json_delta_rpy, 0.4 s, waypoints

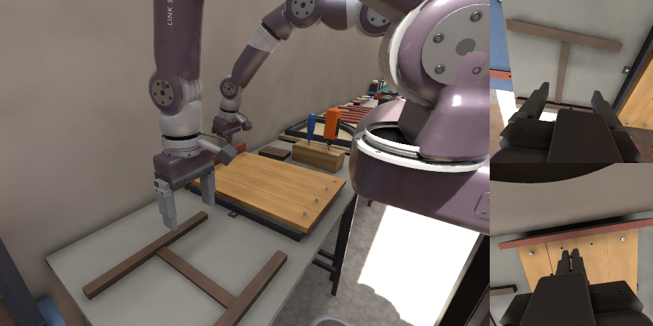R 588 -47 100, 21 -1 -98, 2 -100 1, 8. L 376 285 134, 1 0 -100, -1 -100 0, 84. Base. Camera 59 528 406, 55 -72 -41, -80 -60 -1

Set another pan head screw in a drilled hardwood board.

{"right": {"position": {"x": 6.9, "y": 26.6, "z": -14.9}, "rotation": {"roll": 0.3, "pitch": -0.2, "yaw": 0.2}, "grip": 0.00}, "left": {"position": {"x": 0.0, "y": 0.1, "z": -0.1}}}
